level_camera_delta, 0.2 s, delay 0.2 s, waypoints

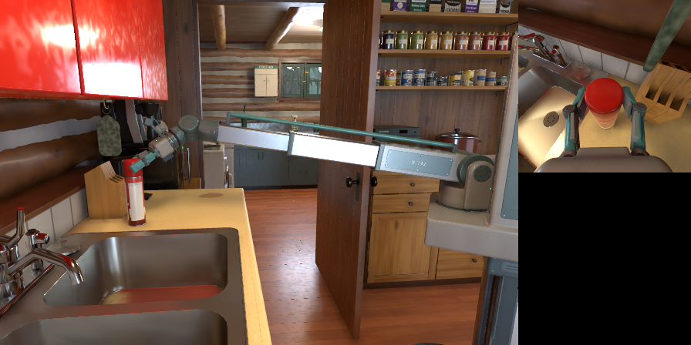R -405 191 1028, -72 48 -50, -58 0 82, 54. Base. Camera 1300, 0 20 98, 100 0 0

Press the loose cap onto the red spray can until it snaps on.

R498504500501498498487 B500500500
